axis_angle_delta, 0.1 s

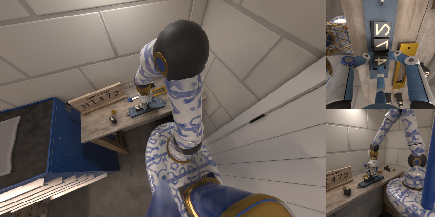R 396 92 67, 13 1 -99, 88 -47 11, 29, tips 0 -25 147, 23 13 147, -14 8 144. Base. Camera 1 128 687, 45 -17 -88, -36 -93 0

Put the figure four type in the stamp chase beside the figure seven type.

position: -0.1 0.0 -0.3; gripper: 1.4; thumb: 0.0 1.1 -0.4; index: -1.0 -1.2 -0.6; middle: 0.3 -0.2 -0.2
base: 0.0 0.0 0.0
